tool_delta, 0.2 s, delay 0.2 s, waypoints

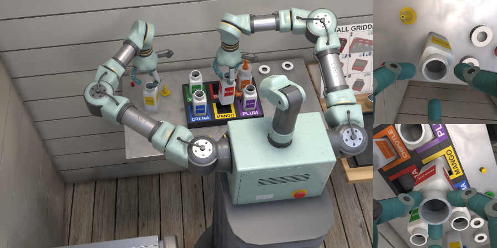R 125 1273 1122, 0 100 -1, -76 0 -65, 31, tips 0 -24 146, 21 12 145, -19 12 145. L -170 1320 1151, 1 100 0, 68 0 -73, 50, tips 0 33 146, 29 -17 146, -29 -17 146. Base. Camera 1497, -2 81 58, 100 2 0

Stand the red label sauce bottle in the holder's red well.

R422460509501499507485t500514494i483490491m517490491 L500500499500499500499t500499500i500500500m500501500 B500500500
